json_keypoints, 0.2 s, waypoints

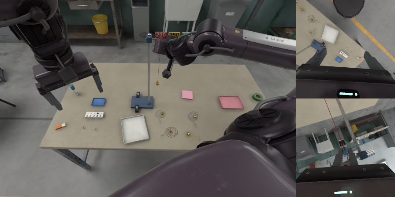R 544 -390 476, 85 -26 -47, 42 86 30, 16. L 444 -20 497, 0 0 -100, 0 100 0, 110. Camera 118 -44 818, 51 -34 -79, -55 -84 0
{"right": {"points": [442.5, -358.8, 532.0, 536.4, -405.0, 470.6, 551.7, -374.1, 481.3]}, "left": {"points": [443.9, -20.6, 616.6, 443.8, 44.7, 496.7, 443.7, -85.3, 496.4]}}

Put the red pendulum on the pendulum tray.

{"right": {"points": [437.9, -355.2, 538.8, 535.3, -394.6, 479.9, 543.9, -377.2, 485.9]}, "left": {"points": [443.6, -20.4, 616.6, 443.6, 44.8, 496.7, 443.5, -85.2, 496.6]}}
